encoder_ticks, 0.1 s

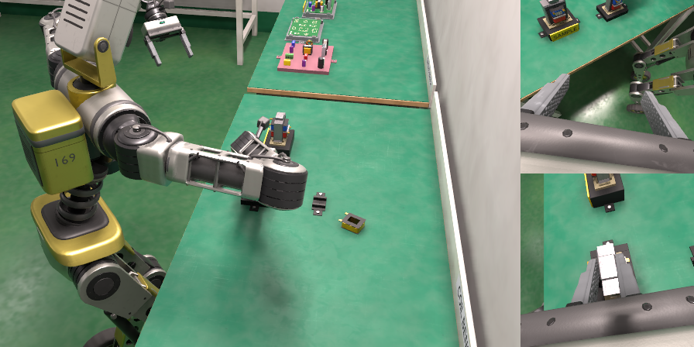R joints 90 57 -113 130 -140 38 51, 415 -94 100, 49 51 -71, 72 -69 1, 23. L joints 84 82 -75 88 -46 91 -79, 399 355 243, 2 -72 -69, -100 -2 0, 98. Torso joints 390. Base. Camera -275 -1150 972, 45 68 -58, 84 -55 0
3073,2691,766,3530,452,2476,2631,23,3001,2978,1198,3047,1530,3086,1153,98,390,0,0,2048

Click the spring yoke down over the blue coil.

3064,2677,753,3512,465,2481,2627,11,3003,2973,1199,3042,1529,3089,1155,98,388,0,0,2048
